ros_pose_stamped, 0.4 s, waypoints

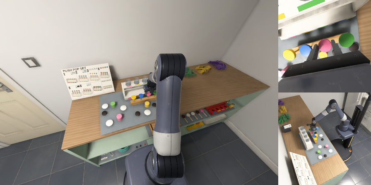R 576 -124 115, 26 0 -96, 1 -100 0, 45. Base. Head -17 46. Camera 19 130 744, 67 -20 -72, -28 -96 0
pose: {position: {x: 0.5760, y: -0.1245, z: 0.1153}, orientation: {x: 0.991, y: 0.007, z: 0.133, w: 0.000}}
gripper: {position: 0.0450}
base: {forward: 0.0000, left: 0.0000, turn_left: 0.000}
head: {pan: -0.289, tilt: 0.797}

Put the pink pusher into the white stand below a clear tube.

pose: {position: {x: 0.5760, y: -0.1245, z: 0.1353}, orientation: {x: 0.991, y: 0.003, z: 0.134, w: -0.002}}
gripper: {position: 0.0410}
base: {forward: 0.0000, left: -0.0001, turn_left: 0.000}
